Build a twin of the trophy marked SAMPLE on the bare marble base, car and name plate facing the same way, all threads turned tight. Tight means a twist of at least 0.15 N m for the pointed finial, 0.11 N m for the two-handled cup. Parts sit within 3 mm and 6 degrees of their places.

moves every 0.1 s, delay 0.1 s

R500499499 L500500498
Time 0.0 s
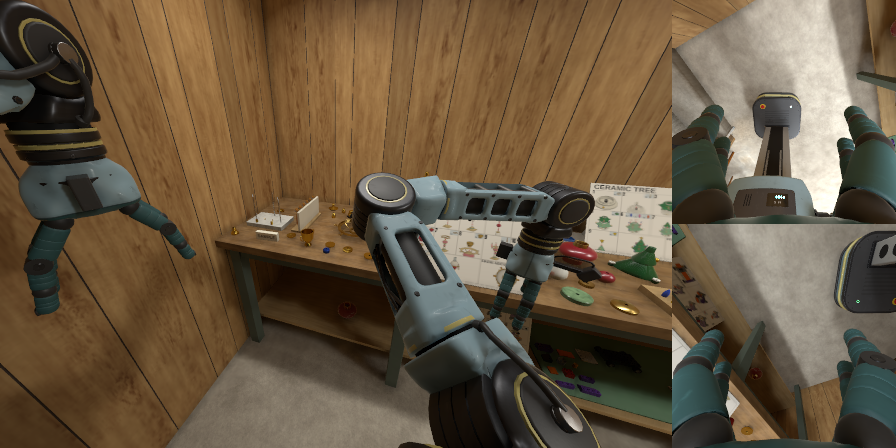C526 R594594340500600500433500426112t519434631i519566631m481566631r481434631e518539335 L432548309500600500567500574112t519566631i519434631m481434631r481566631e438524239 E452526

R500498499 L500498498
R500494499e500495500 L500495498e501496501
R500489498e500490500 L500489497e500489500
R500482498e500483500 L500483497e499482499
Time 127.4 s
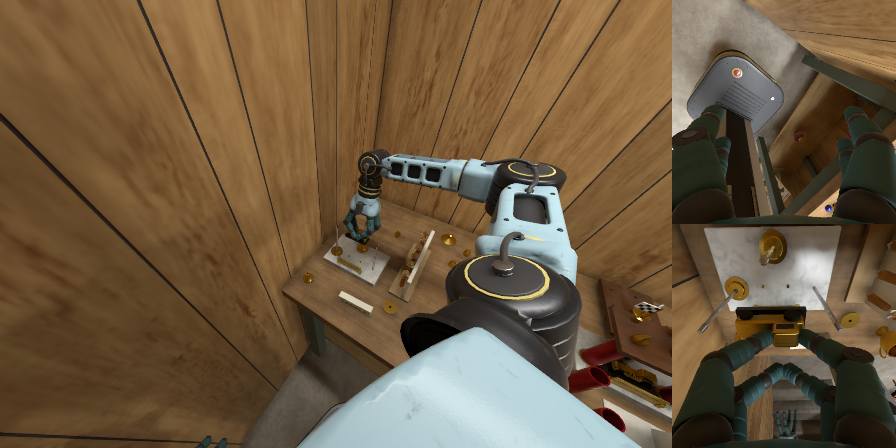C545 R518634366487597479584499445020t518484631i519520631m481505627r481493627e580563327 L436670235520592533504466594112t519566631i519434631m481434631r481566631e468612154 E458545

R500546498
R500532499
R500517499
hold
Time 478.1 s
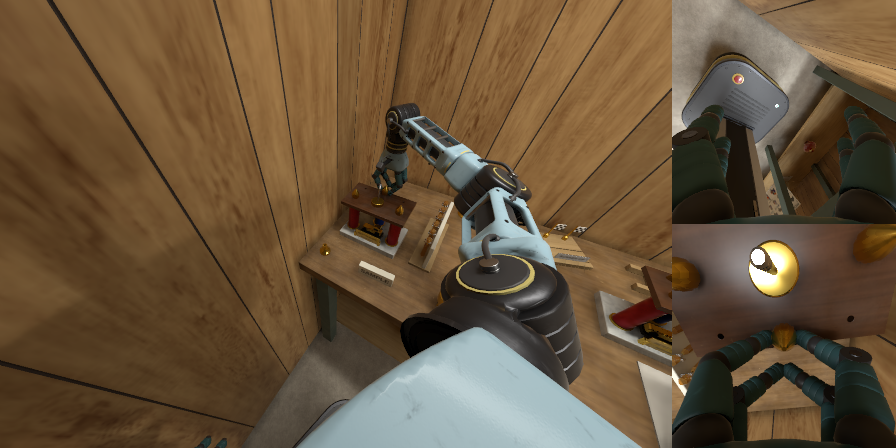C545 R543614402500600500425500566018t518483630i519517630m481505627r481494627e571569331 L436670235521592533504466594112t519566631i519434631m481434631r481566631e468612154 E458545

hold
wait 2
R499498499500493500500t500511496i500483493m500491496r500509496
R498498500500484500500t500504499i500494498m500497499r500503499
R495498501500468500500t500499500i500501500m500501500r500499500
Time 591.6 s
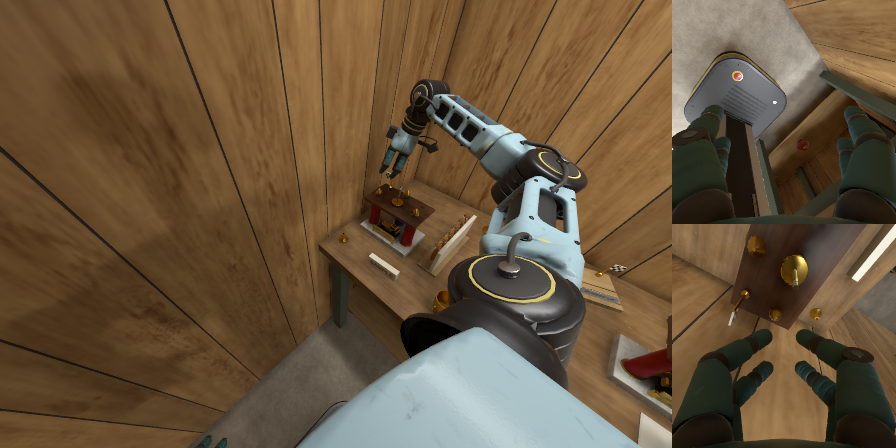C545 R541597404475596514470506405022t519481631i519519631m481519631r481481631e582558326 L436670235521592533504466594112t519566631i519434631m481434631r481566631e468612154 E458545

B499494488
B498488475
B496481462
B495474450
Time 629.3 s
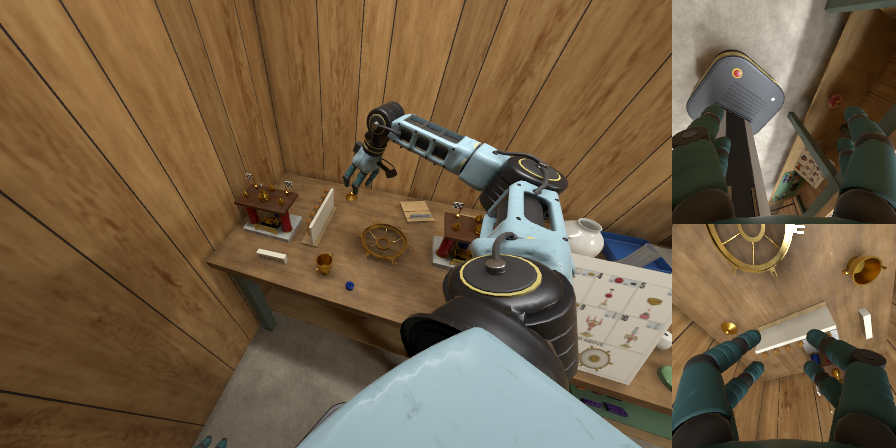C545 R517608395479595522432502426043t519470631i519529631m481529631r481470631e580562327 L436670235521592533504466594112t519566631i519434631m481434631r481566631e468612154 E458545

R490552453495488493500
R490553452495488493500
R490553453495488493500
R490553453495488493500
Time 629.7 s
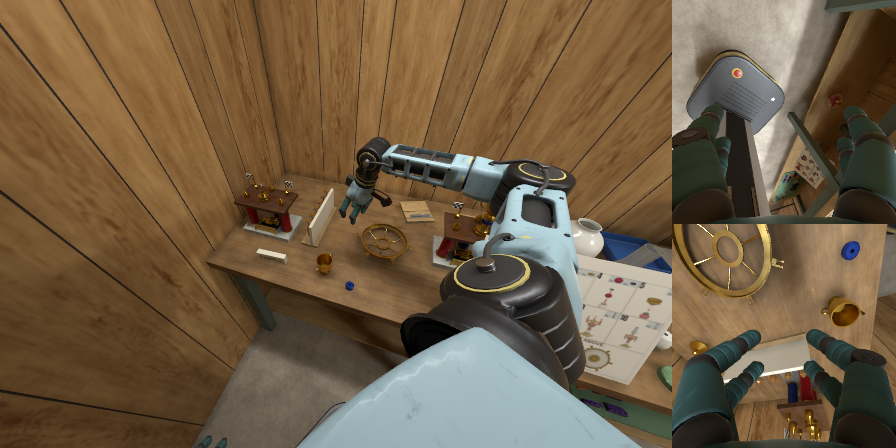C545 R513626380485598514443503418043t519470631i519529631m481529631r481470631e582563326 L436670235521592533504466594112t519566631i519434631m481434631r481566631e468612154 E458545

R491553453494488493500
R490552453495488493500
R491552453495489493500
R490550455495489494500
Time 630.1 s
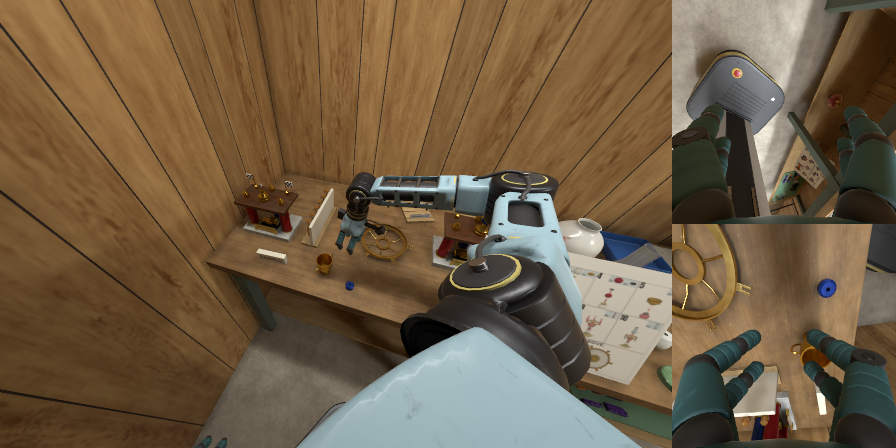C545 R511644364492599507455502411043t519470631i519529631m481529631r481470631e580568326 L436670235521592533504466594112t519566631i519434631m481434631r481566631e468612154 E458545

R491546458496490494500
R493536467497492496500
R495525476498494497500
R498513487
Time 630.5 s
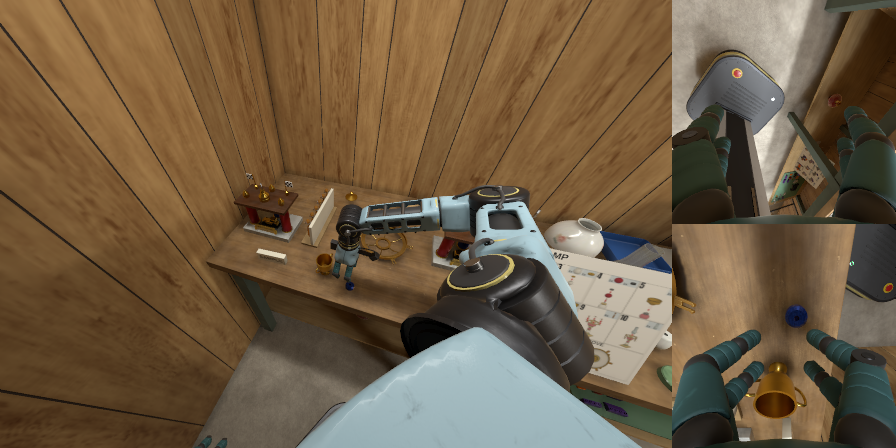C545 R508660350498600501466501406043t519471631i519529631m481529631r481470631e576576327 L436670235521592533504466594112t519566631i519434631m481434631r481566631e468612154 E458545

hold
hold
hold
R499503499
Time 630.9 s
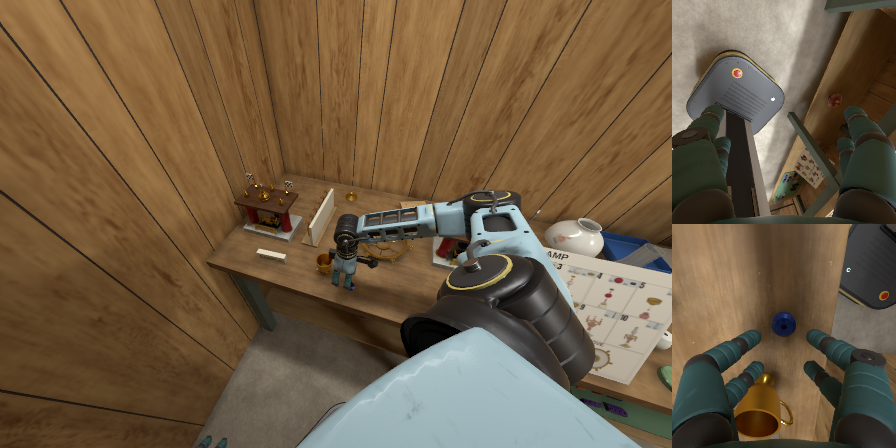C545 R507663347500600500469500405043t519470631i519529631m481529631r481470631e575578327 L436670235521592533504466594112t519566631i519434631m481434631r481566631e468612154 E458545

R499509499500500499500
R499517499
R500523500
R500522499
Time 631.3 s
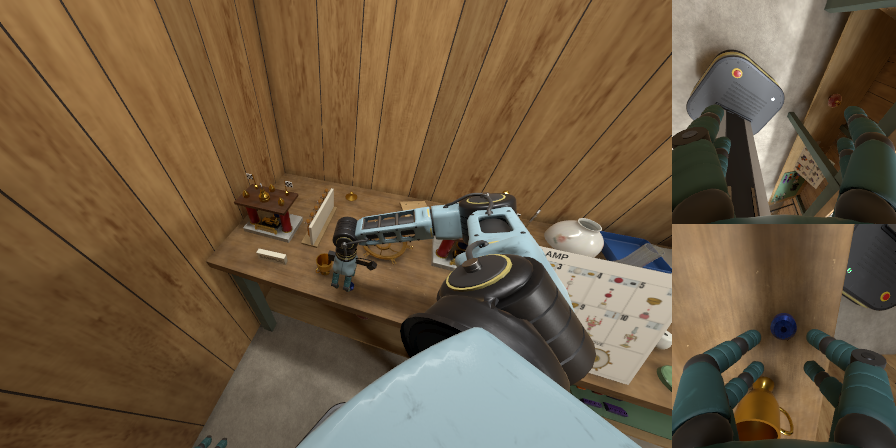C545 R507667348500600500469500405043t519470631i519529631m481529631r481470631e573579327 L436670235521592533504466594112t519566631i519434631m481434631r481566631e468612154 E458545

R500518499
R500510499
hold
hold
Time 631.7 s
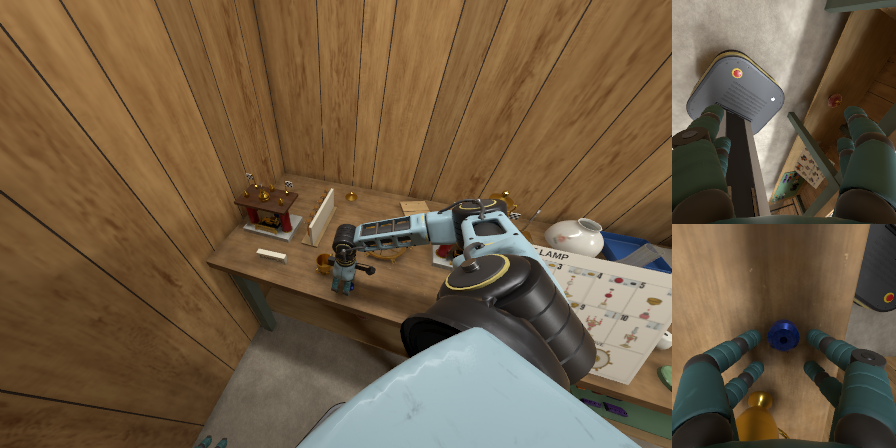C545 R507673348501600500469500405043t519470631i519529631m481529631r481470631e572583327 L436670235521592533504466594112t519566631i519434631m481434631r481566631e468612154 E458545

hold
Rt500505500i500494500m500494500r500505500
Rt500511500i500488500m500488500r500511500
Rt500511500r500512500
Rt500502500i500496499m500496499r500504499
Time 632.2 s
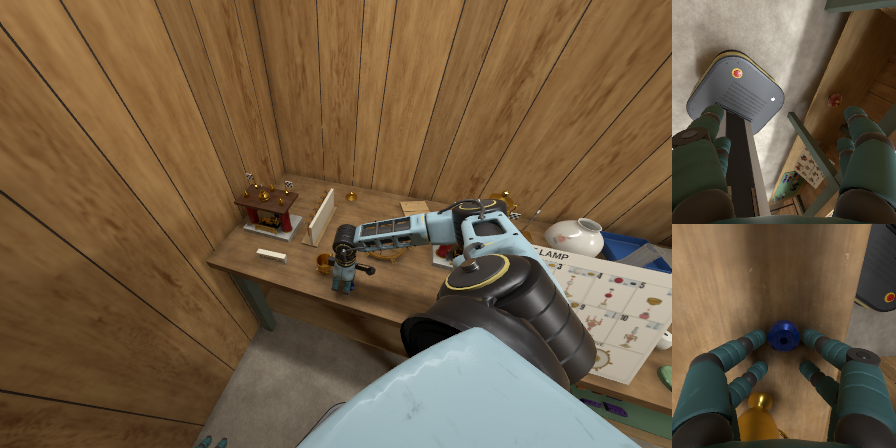C545 R507673348500600500469500405028t519478631i519522631m481522631r481477631e571583327 L436670235521592533504466594112t519566631i519434631m481434631r481566631e468612154 E458545

Rt500504498i500491497m500492497r500507497
Rt500508497i500485495m500488495r500512496
Rt500510497i500485495m500487495r500513496
Rt500511497i500484495m500490496r500510497
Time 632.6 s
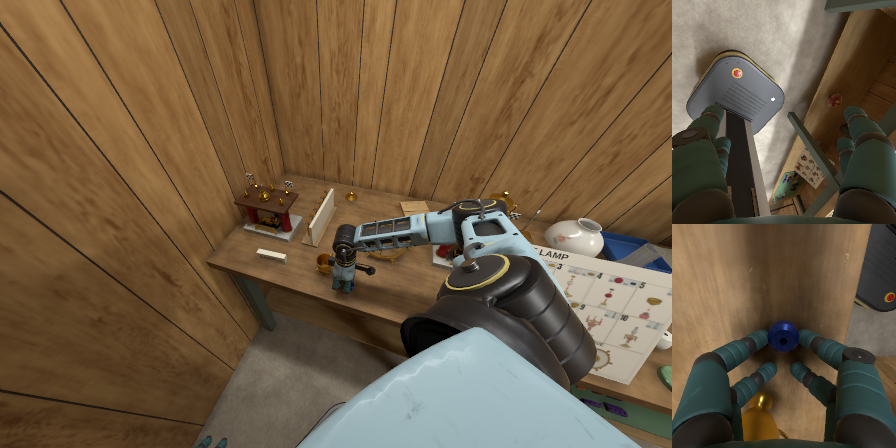C545 R507673348500600500469500405024t519479630i519520630m481511628r481487628e571583327 L436670235521592533504466594112t519566631i519434631m481434631r481566631e468612154 E458545

Rm500494498r500506498
Rt500511497
Ri500483494
hold
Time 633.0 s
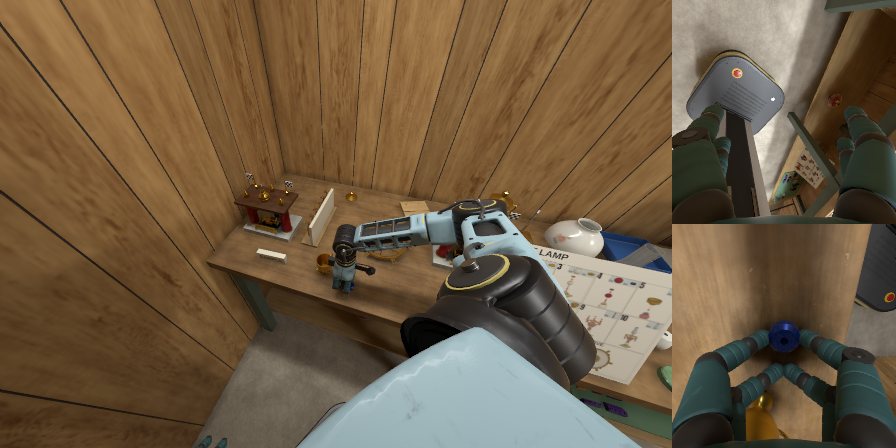C545 R507673348500600500469500405023t519480630i519520631m481506626r481493627e571583327 L436670235521592533504466594112t519566631i519434631m481434631r481566631e468612154 E458545

hold
R500493499
R500486499
R499471500500501500500
R499458503
R495448512500503500500e505479505
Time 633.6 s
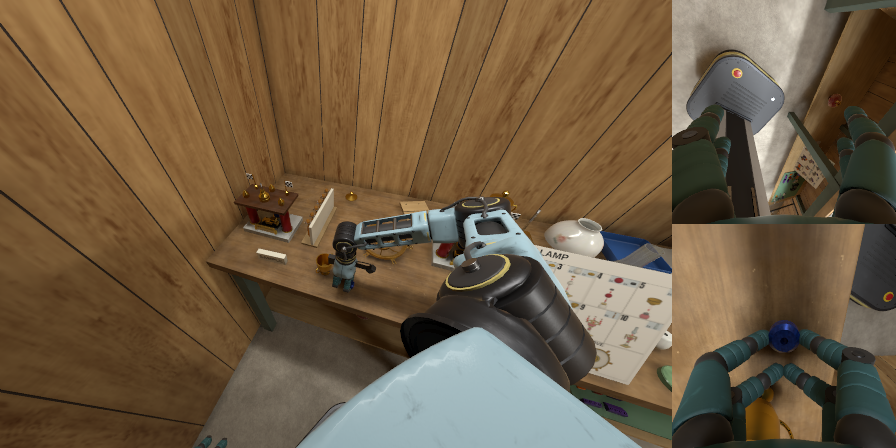C545 R507669348500600500468500405023t519480630i519520631m481506626r481493627e573581327 L436670235521592533504466594112t519566631i519434631m481434631r481566631e468612154 E458545

R490444522500504500500
R487444529499506500500
R485444533499507500500
R484445535500507500500
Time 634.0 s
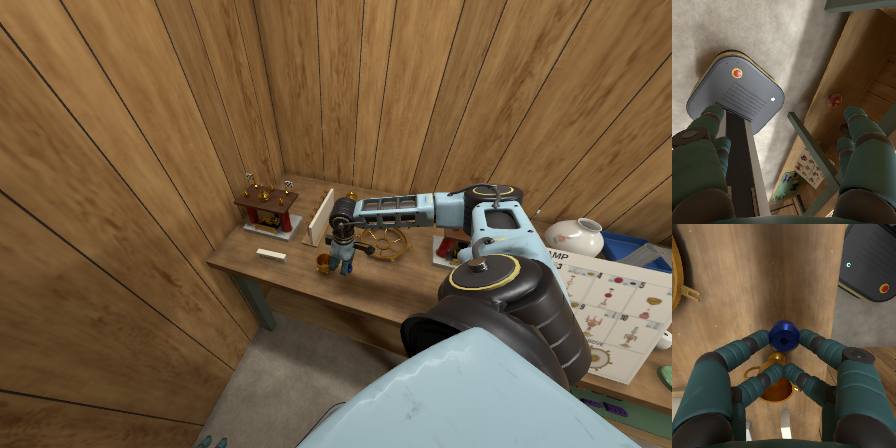C545 R504651354500600500464500407023t519480630i519520631m481506626r481493627e573575329 L436670235521592533504466594112t519566631i519434631m481434631r481566631e468612154 E458545

R484445535500507500500
R484445534500507499500
R484444534500507500500
R484444534501507500500
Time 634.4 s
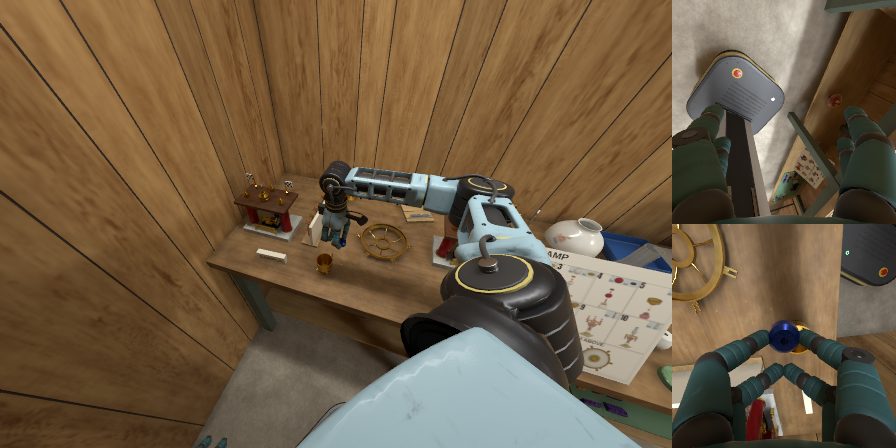C545 R499633366500600499457499410023t519480630i519520631m481506626r481493627e568573332 L436670235520592533504466594112t519566631i519434631m481434631r481566631e468612154 E458545

R485445534501507500500
R485448532501507500500
R487453528500506499500
R489463522501505500500
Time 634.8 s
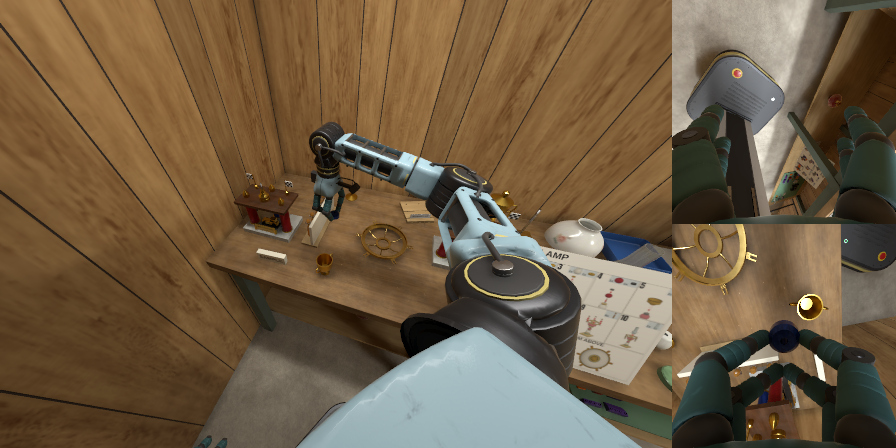C545 R494615377500600499450499414023t519480630i519520631m481506626r481493627e557571336 L436670235520592533504466594112t519566631i519434631m481434631r481566631e468612154 E458545

R493474514501503500500
R496486507501502500500
hold
hold
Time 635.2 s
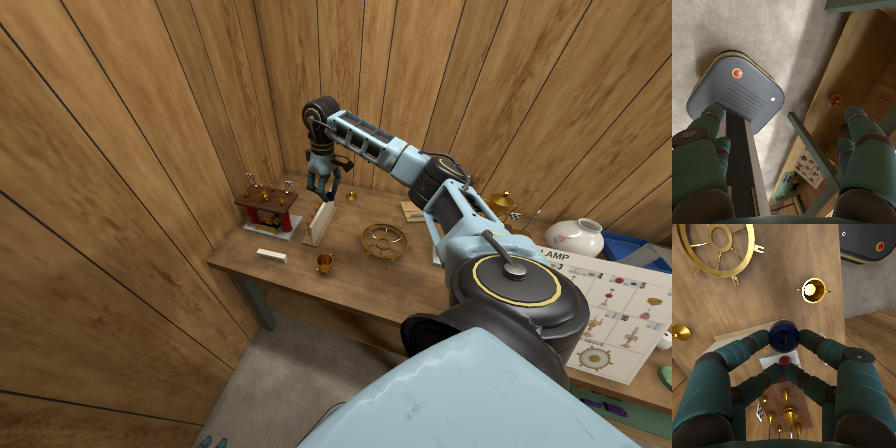C545 R491605384500600499446499416023t519480630i519520631m481506626r481493627e550568339 L436670235521592533504466594112t519566631i519434631m481434631r481566631e468612154 E458545

R500499499
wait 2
B503499502
B511496508
B523492517
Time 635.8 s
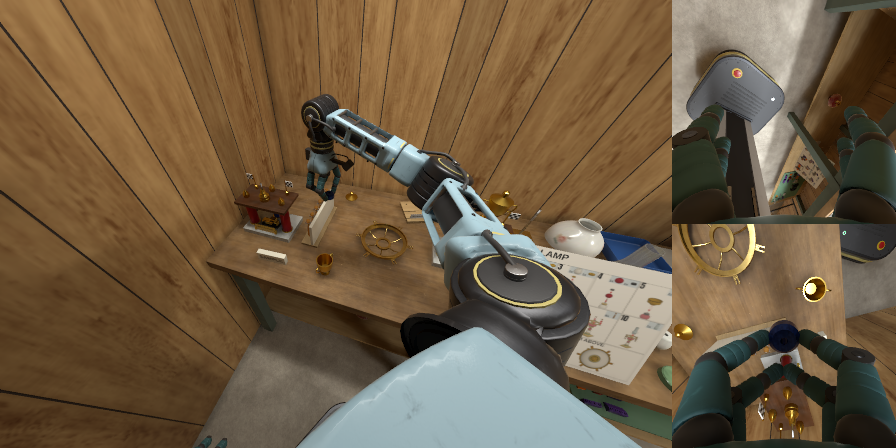C545 R491604384500600500445500416023t519480630i519520631m481506626r481493627e549568339 L436670235520592533504465594112t519566631i519434631m481434631r481566631e468612154 E458545

B535489526
B545486533
B552484538
B556483541
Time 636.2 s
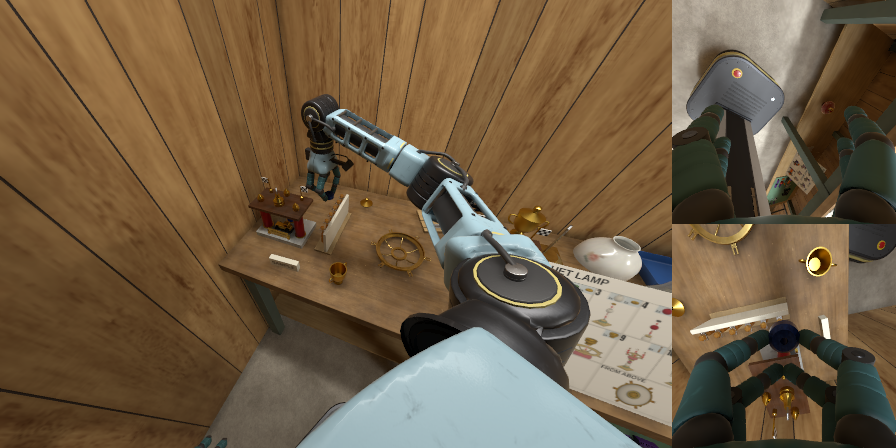C545 R491604384500600500445500416023t519480630i519520631m481506626r481493627e549568340 L436670235520592533504465594112t519566631i519434631m481434631r481566631e467612155 E458545

B557483541
B555483540
B550484537
B542487531
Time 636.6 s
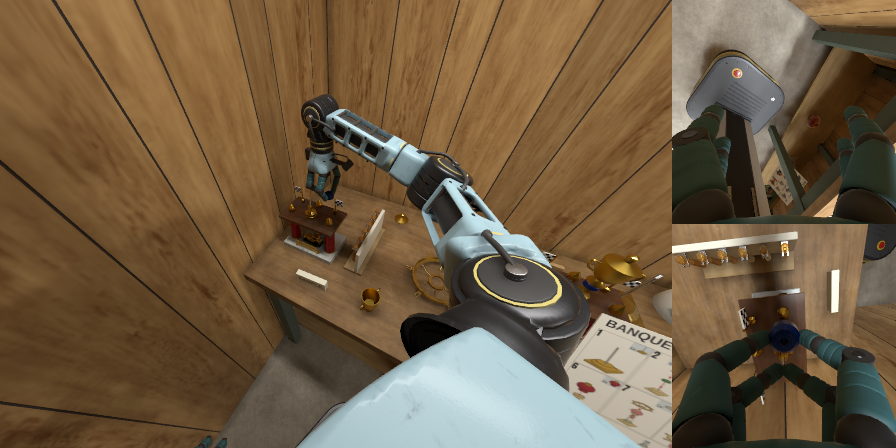C545 R491605384500600499445500416023t519480630i519520631m481506626r481493627e550568338 L436670235521592533504466594112t519566631i519434631m481434631r481566631e468612153 E458545

B532490523
B521493515
hold
hold
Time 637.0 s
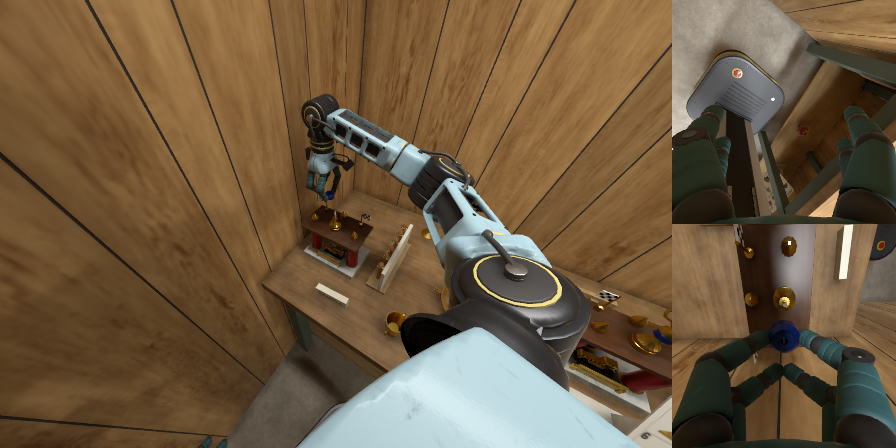C545 R491605383500600499445500416023t519480630i519520631m481506626r481493627e551568337 L437670234521592533504466594112t519566631i519434631m481434631r481566631e469611152 E458545

hold
hold
hold
hold
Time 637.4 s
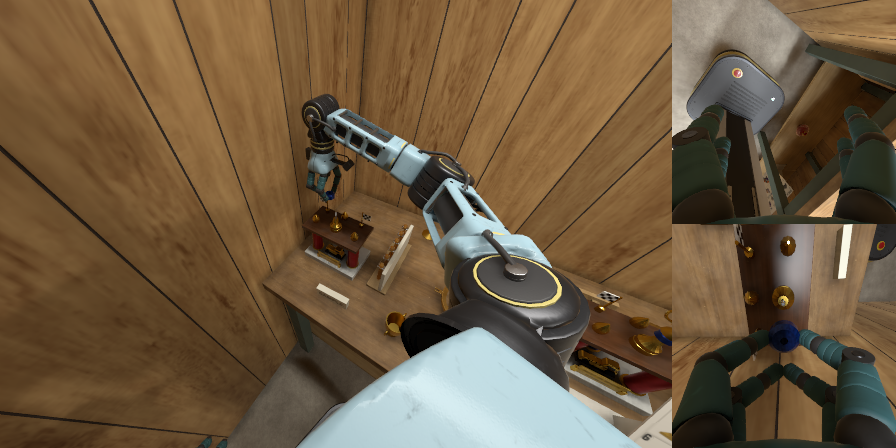C545 R491604384500600500445500416023t519480630i519520631m481506626r481493627e549568339 L436670235520592533504465594112t519566631i519434631m481434631r481566631e468612154 E458545

hold
hold
hold
R502502497
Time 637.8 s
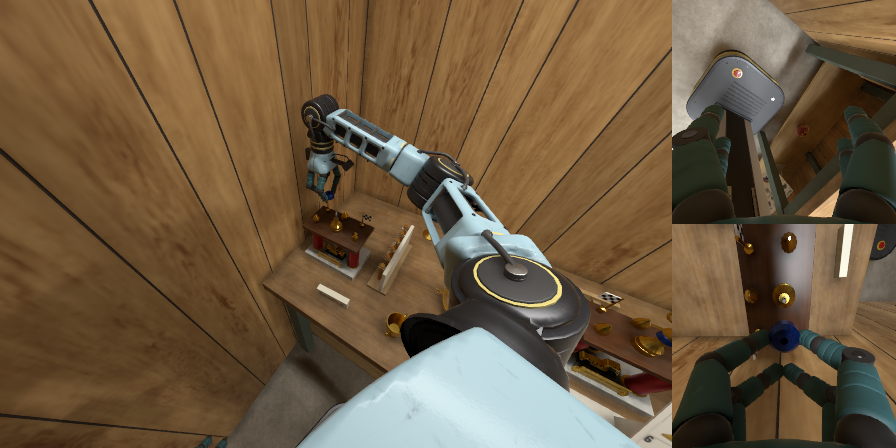C545 R491605384500600500445500416023t519480630i519520631m481506626r481493627e550568338 L436670235521592533504466594112t519566631i519434631m481434631r481566631e468612154 E458545

R503505496
R504507495
R504507495
R504505496
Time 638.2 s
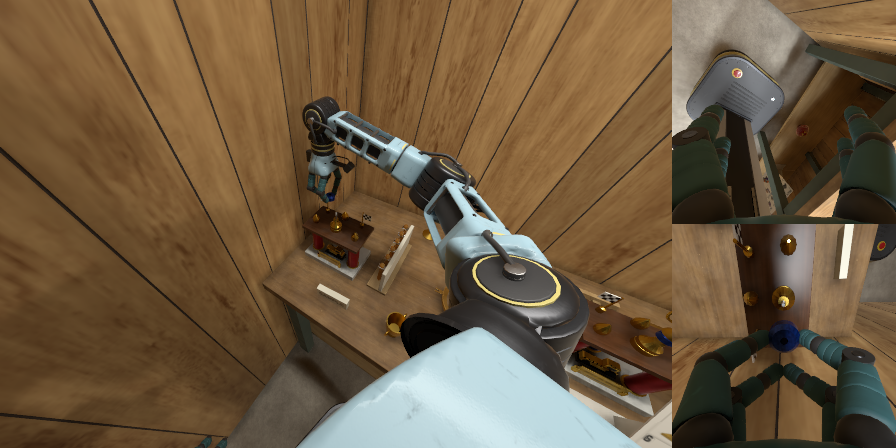C545 R492606383500600500445500416023t519480630i519520631m481506626r481493627e551568338 L436670235521592533504466594112t519566631i519434631m481434631r481566631e468612154 E458545

hold
hold
hold
R502502497
R505505496
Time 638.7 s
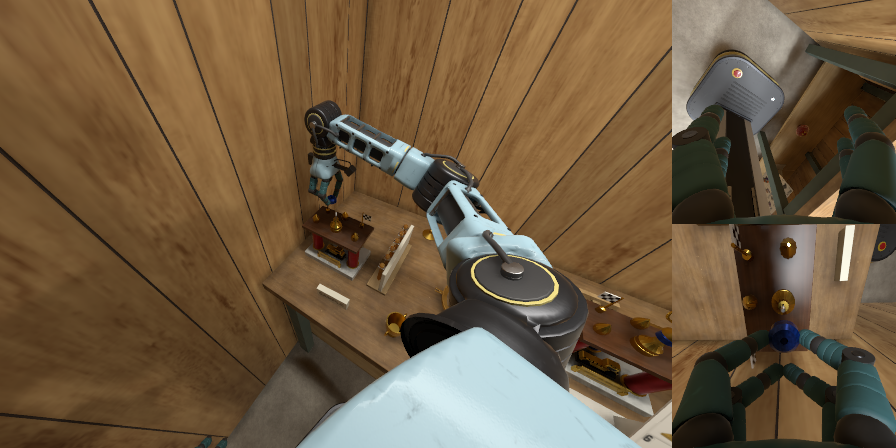C545 R493607383500600500445500416023t519480630i519520631m481506626r481493627e552569338 L436670235521592533504466594112t519566631i519434631m481434631r481566631e468612154 E458545

R508511494
R511515493
R508515494
R505513495
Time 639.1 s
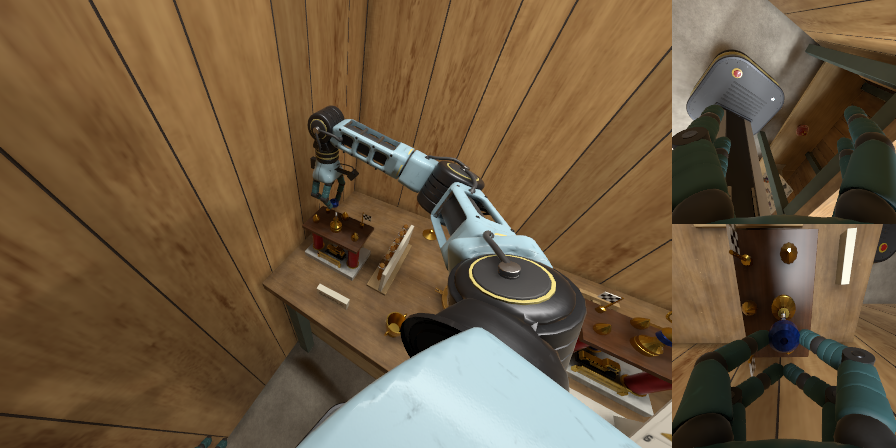C545 R495611381500600500445500416023t519480630i519520631m481506626r481493627e555570337 L436670235521592533504466594112t519566631i519434631m481434631r481566631e468612154 E458545

R502507497
hold
hold
R500499499
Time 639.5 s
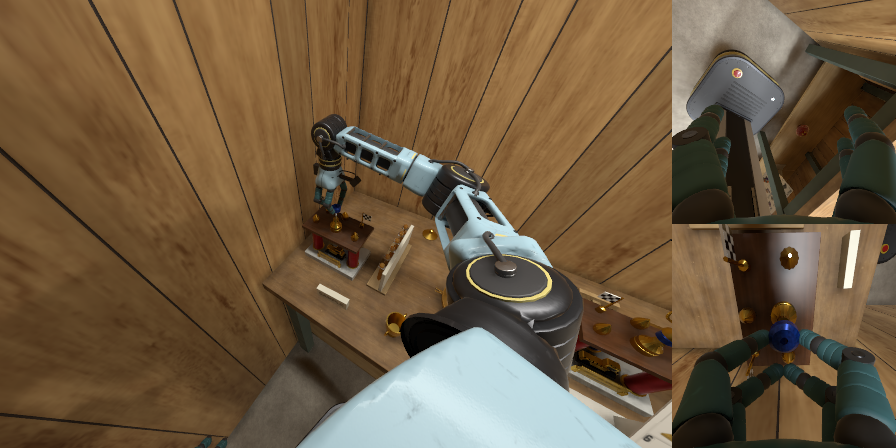C545 R496614381500600500445500416023t519480630i519520631m481506626r481493627e557571337 L436670235521592533504466594112t519566631i519434631m481434631r481566631e468612154 E458545

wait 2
R500500499
R500502499
R500504499
R500506498
R500505498501500500500
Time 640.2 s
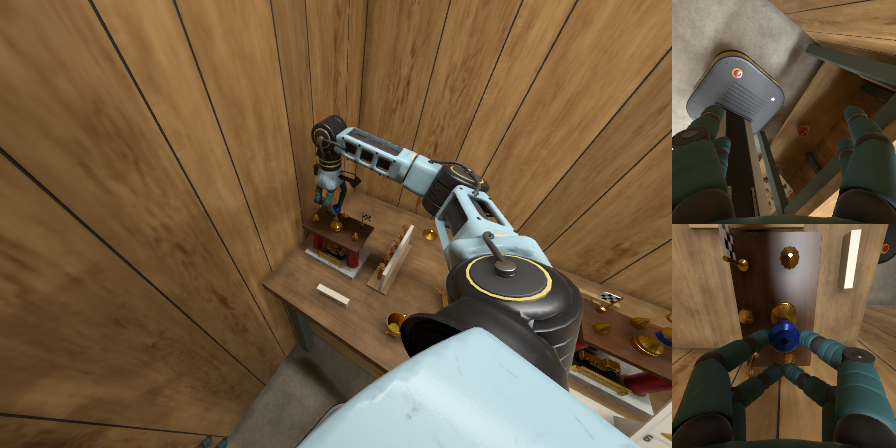C545 R496615381500600500445500416023t519480630i519520631m481506626r481493627e557571337 L436670235521592533504466594112t519566631i519434631m481434631r481566631e468612154 E458545

hold
hold
hold
R500504499
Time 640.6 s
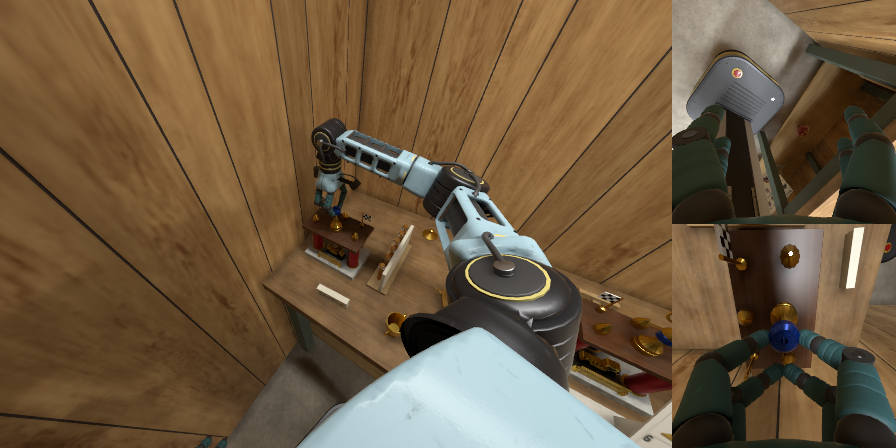C545 R496616381500600500445500416023t519480630i519520631m481506626r481493627e558571336 L436670235521592533504466594112t519566631i519434631m481434631r481566631e468612154 E458545

R500508499
R501512499
R501512499
R501508499
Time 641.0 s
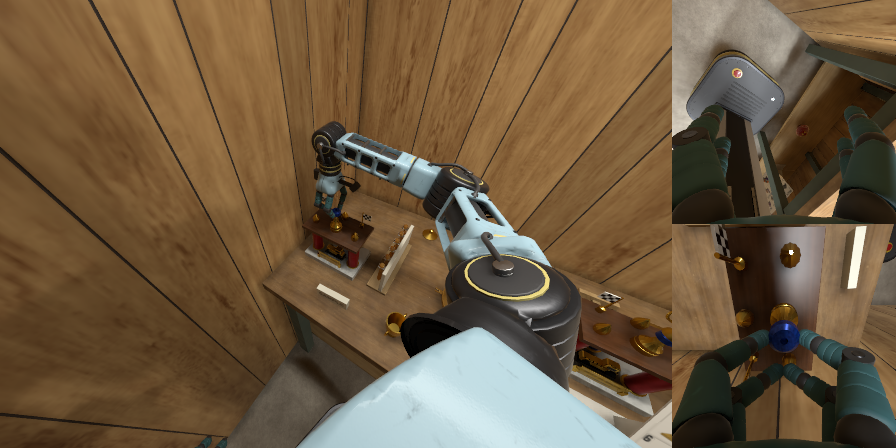C545 R496619381500600500445500416023t519480630i519520631m481506626r481493627e558572336 L436670235521592533504466594112t519566631i519434631m481434631r481566631e468612154 E458545

R500504498
R500501498
hold
hold
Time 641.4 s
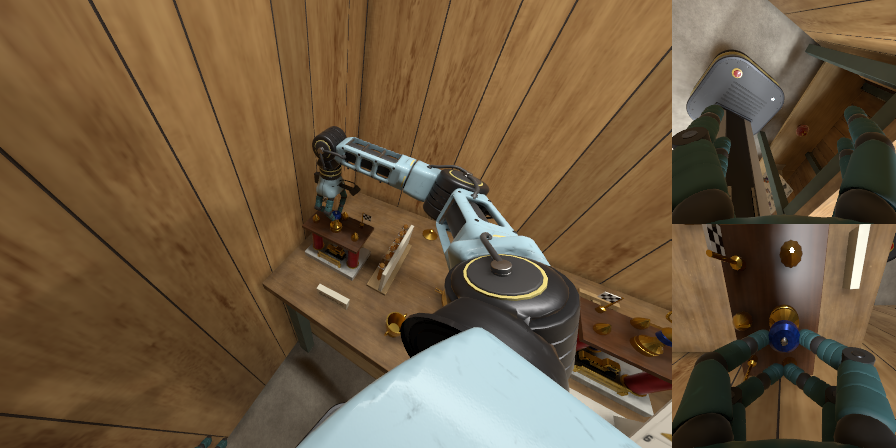C545 R496621381500600500445500416023t519480630i519520631m481506626r481493627e558573336 L436670235521592533504466594112t519566631i519434631m481434631r481566631e468612154 E458545

hold
R500501499
R500503499
R500505499
R500505499
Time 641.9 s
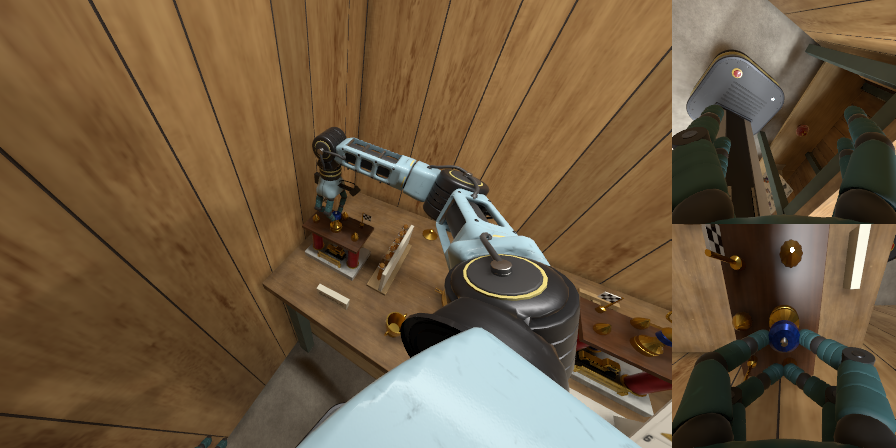C545 R496622381500600500445500416023t519480630i519520631m481506626r481493627e558573336 L436670235521592533504466594112t519566631i519434631m481434631r481566631e468612154 E458545

R500504499
hold
R500499499
hold
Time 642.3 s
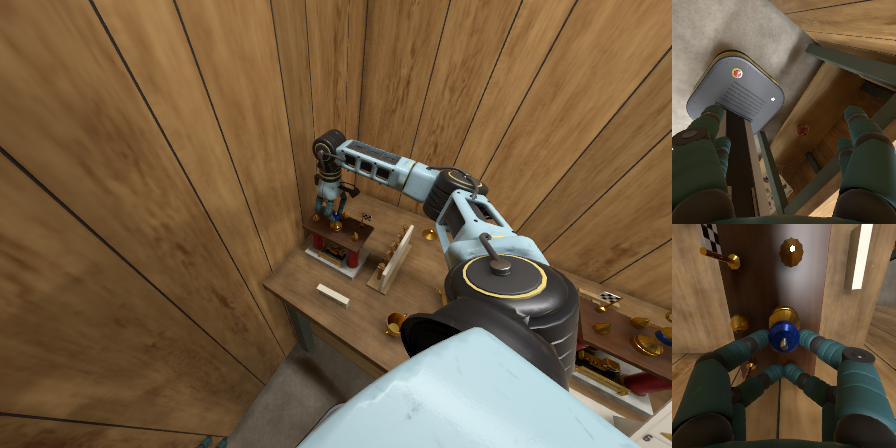C545 R496623381500600500445500416023t519480630i519520631m481506626r481493627e558573336 L436670235521592533504465594112t519566631i519434631m481434631r481566631e468612154 E458545

hold
hold
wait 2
Rt500505499i500490497m500499500r500501500
Rt500501500i500499500m500499500r500501500
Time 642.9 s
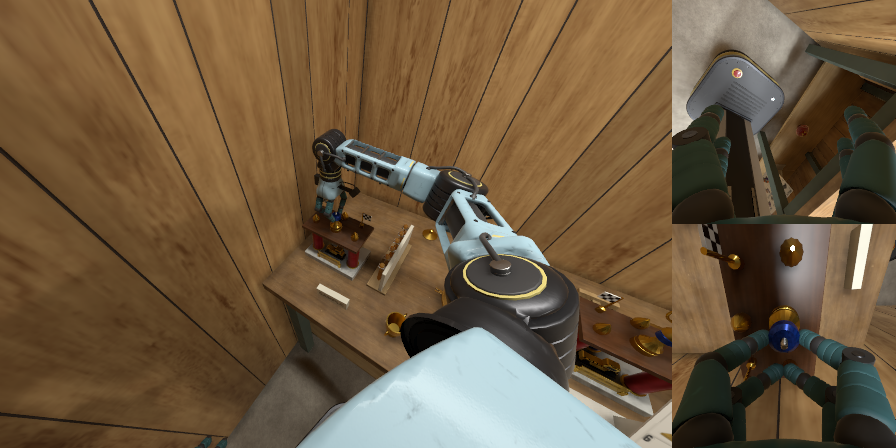C545 R496623381500600500445500416023t519480630i519520631m481506626r481493627e558573336 L436670235521592533504466594112t519566631i519434631m481434631r481566631e468612154 E458545

Rt500498500i500502500m500502500r500498500
Rt500496500i500504500m500504500r500496500
Rt500491500i500509500m500514502r500486502
Rt500481500i500519500m500527504r500474504
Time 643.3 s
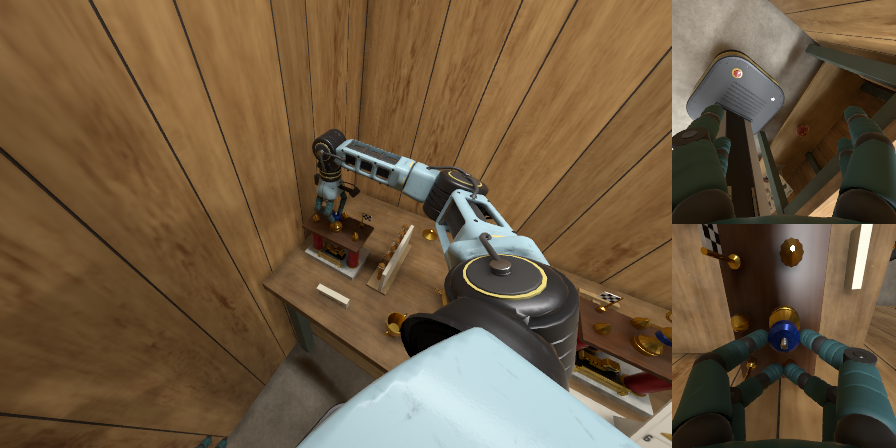C545 R496623381500600500445500416028t519478631i519522631m481508626r481491627e558573336 L436670235521592533504466594112t519566631i519434631m481434631r481566631e468612154 E458545

Rt500486500i500515500m500526504r500476503
Rm500519502r500482502
Ri500503500m500510501
Rm500505500r500495500
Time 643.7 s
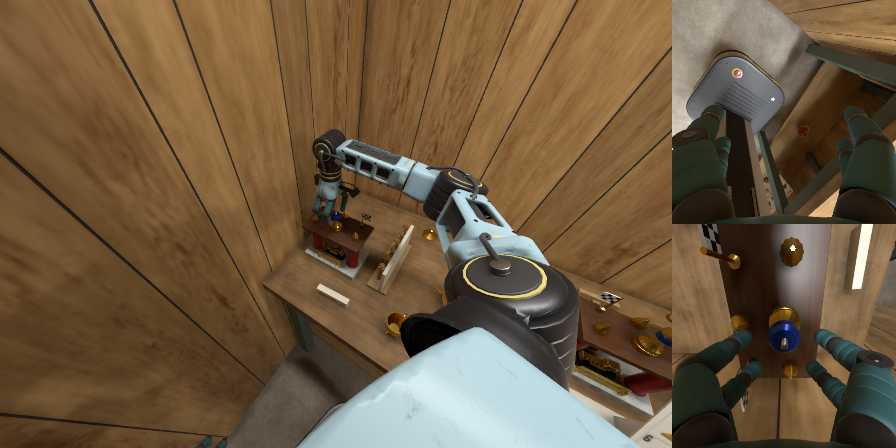C545 R496623381500600500445500416060t519462631i519538631m481534631r481466631e558573336 L436670235521592533504466594112t519566631i519434631m481434631r481566631e468612154 E458545

hold
Rm500502500
Rr500499500
hold
R500496498
R500491498
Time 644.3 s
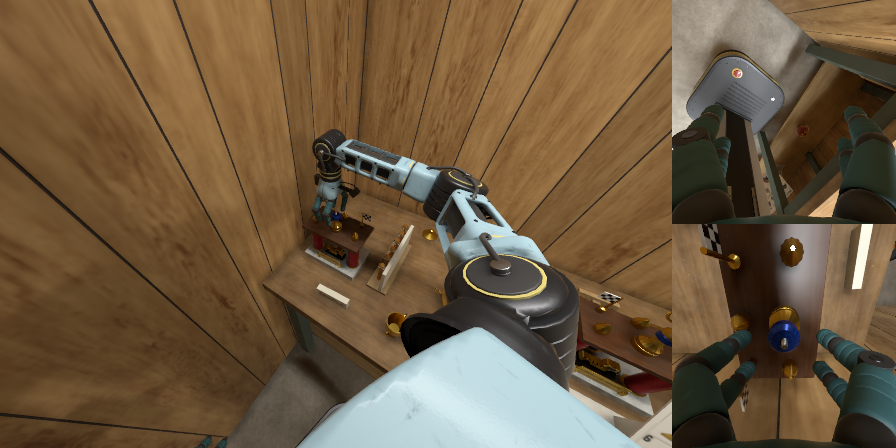C545 R496623381500600500445500416061t519461631i519539631m481539631r481461631e558573336 L436670235521592533504466594112t519566631i519434631m481434631r481566631e468612154 E458545

R500481498
R500469499
R500464499
R500467499
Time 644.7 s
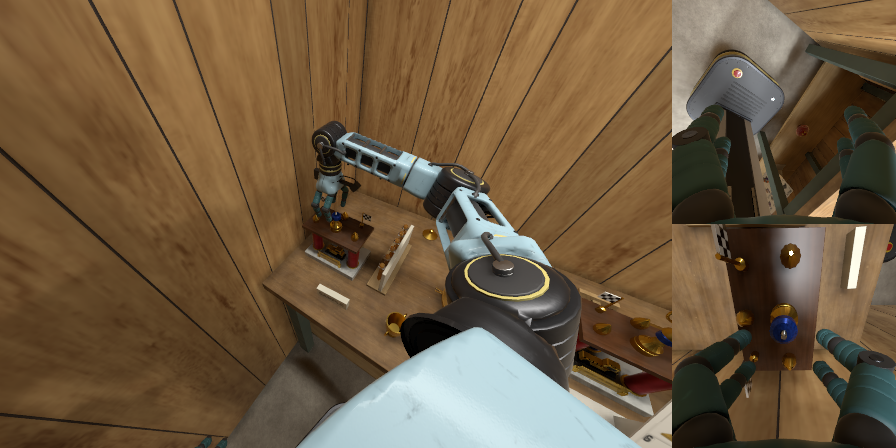C545 R496616381500600501445501416061t519461631i519539631m481539631r481461631e558572336 L436670235521592533504466594112t519566631i519434631m481434631r481566631e468612154 E458545

R500477498
hold
hold
hold
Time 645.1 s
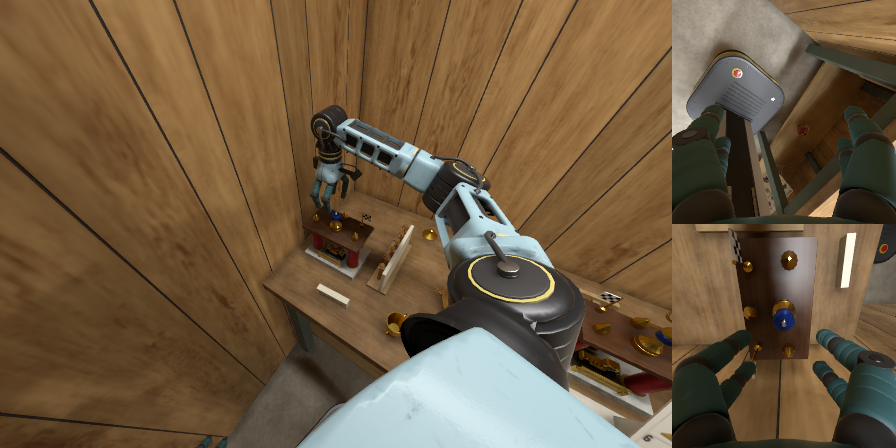C545 R496609381500600500445500416061t519461631i519539631m481539631r481461631e557569337 L436670235521592533504466594112t519566631i519434631m481434631r481566631e468612154 E458545

R500499499
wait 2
B494503495
B483509484
B469517472
